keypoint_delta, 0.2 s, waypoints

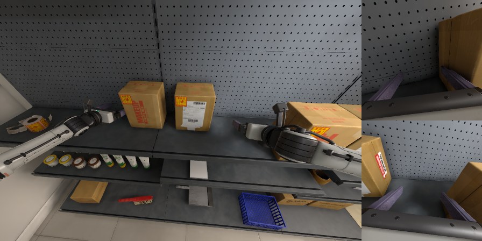R 309 364 385, 18 53 83, 98 0 -21, 128. L -347 394 576, 21 28 94, 98 0 -22, 127. Base. Head 5 41. Camera 1370, 0 66 75, 100 0 0

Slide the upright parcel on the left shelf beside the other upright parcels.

R500500500 L534500497504500498496500502 B500500500 E500500
